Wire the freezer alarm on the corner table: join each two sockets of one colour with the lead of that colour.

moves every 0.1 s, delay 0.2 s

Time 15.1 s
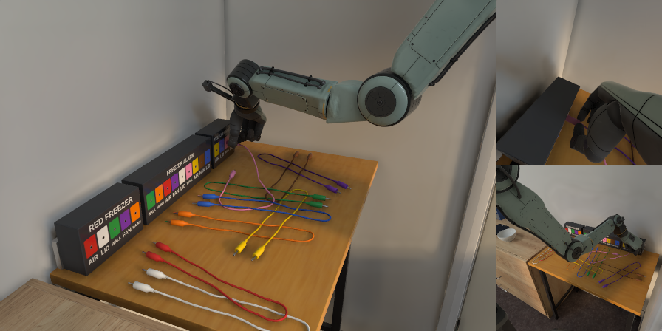C525 R492614530473596505542507591000t522543629i524568631m508553590r487549580e568555446

Rt501502498i501495498m500500497r500500497
Rt500503499
R499500500t501504499i501495499m500500498r500500498
Rt501505498i501495498m500500498
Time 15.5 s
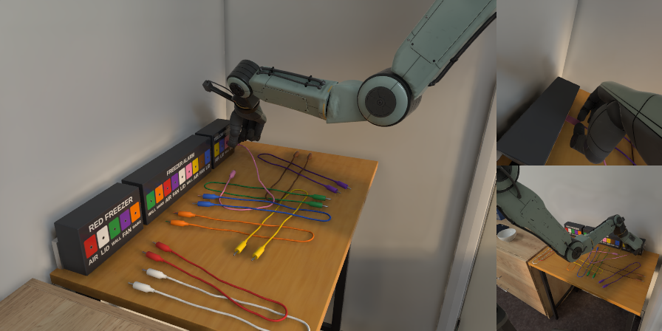C525 R492614530473596505542507591000t522543628i525568630m508553587r487549578e568555446

R497500500i501494498m500500498r500500498
R494500501t501506497i501494497
R492500502
R490500503t502507497i501492496m500500499r500501499
R488500504
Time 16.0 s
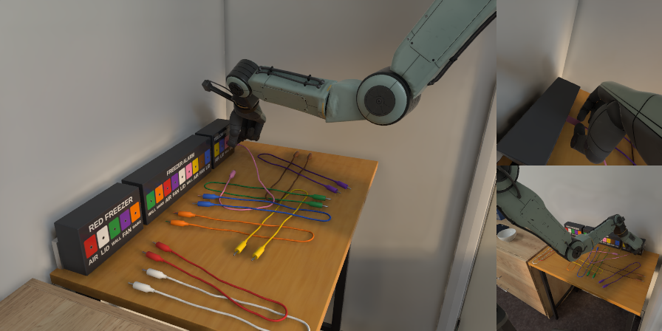C525 R492614530473596505542507591000t521543628i525568631m508553585r487549575e567555447

R489500504t503509496i502490495m500500498
R492499502
hold
Rt503510495i502489494r500500499
